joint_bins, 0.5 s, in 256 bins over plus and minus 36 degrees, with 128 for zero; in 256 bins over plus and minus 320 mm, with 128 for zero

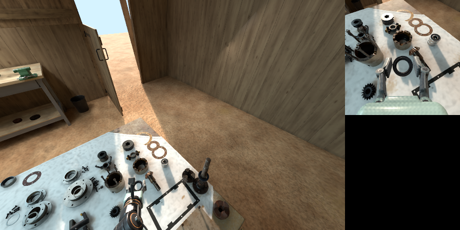R joints 9 13 92 -34 -61 -139, 547 -205 881, 57 -59 -57, -72 -70 0, 52. Torso joints 262. Base. Camera 247 -71 1556, 43 -64 -63, -83 -56 0

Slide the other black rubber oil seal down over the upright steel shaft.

140 128 173 127 82 116 138 128 128 128 128
